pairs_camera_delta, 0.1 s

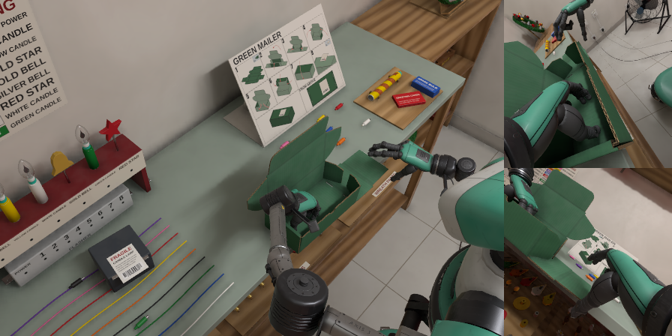R 390 -8 1444, -65 23 72, -64 -67 -37, 96, tips 15 -13 123, 24 106 124, 6 106 125, -10 40 67, -21 38 60. L 140 151 1343, -1 64 77, -69 55 -47, 57, tips 15 -11 124, 24 -83 125, 6 -82 125, -10 -40 67, -21 -39 59. Base. Camera 1142, 0 -64 -76

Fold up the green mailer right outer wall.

R: position x=-16 y=-4 z=+21 rotation rx=-0.1 ry=+0.2 rz=-0.1 thumb thumb_x=+0 thumb_y=+0 thumb_z=+0 index index_x=+0 index_y=-1 index_z=+0 middle middle_x=+0 middle_y=+0 middle_z=+0 ring ring_x=+0 ring_y=+0 ring_z=-1 little little_x=+0 little_y=+1 little_z=-1 | L: position x=-2 y=+10 z=+9 rotation rx=-0.5 ry=+0.3 rz=+0.2 grip=-3 thumb thumb_x=-3 thumb_y=-5 thumb_z=-1 index index_x=-1 index_y=+1 index_z=+1 middle middle_x=+0 middle_y=-3 middle_z=+2 ring ring_x=+0 ring_y=+0 ring_z=+0 little little_x=+0 little_y=+0 little_z=-1 | base forward=+0 left=+0 turn_left=+0.0
